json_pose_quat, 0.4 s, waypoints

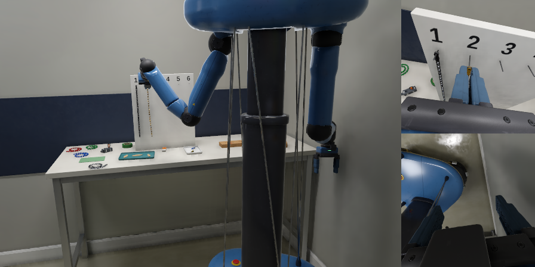R 318 -274 726, -15 -1 -99, 40 -91 -5, 94. L 258 677 1161, 77 42 -47, 48 -88 0, 7. Base. Camera -1290 -109 1283, 93 29 -23, 29 -96 -2
{"right": {"position": [0.318, -0.274, 0.726], "rotation": [0.011, -0.976, -0.206, 0.074], "gripper": 0.094}, "left": {"position": [0.258, 0.677, 1.161], "rotation": [0.128, -0.831, -0.214, -0.497], "gripper": 0.007}, "base": [0.000, 0.000, 0.000]}

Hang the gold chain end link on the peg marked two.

{"left": {"position": [0.264, 0.680, 1.159], "rotation": [0.128, -0.831, -0.214, -0.498], "gripper": 0.000}}
